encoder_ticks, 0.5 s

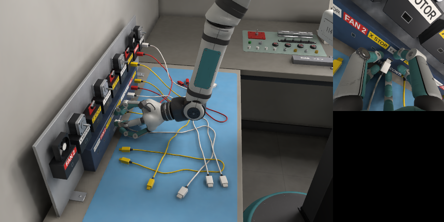R joints 8 81 87 8 -60 106, 763 -131 49, 92 -26 -31, -35 -89 -29, 46, tips 0 -31 147, 29 -9 147, 18 25 147, -18 25 147, -29 -9 147. Torso joints 896. Camera 723 708 688, -10 -80 -59, -99 14 -1
2140,2973,3035,2144,1362,3257,46,0,-31,147,29,-9,147,18,25,147,-18,25,147,-29,-9,147,896

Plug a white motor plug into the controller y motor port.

2140,2973,3035,2144,1362,3257,22,0,-16,147,15,-5,147,9,13,147,-14,19,147,-22,-7,147,896
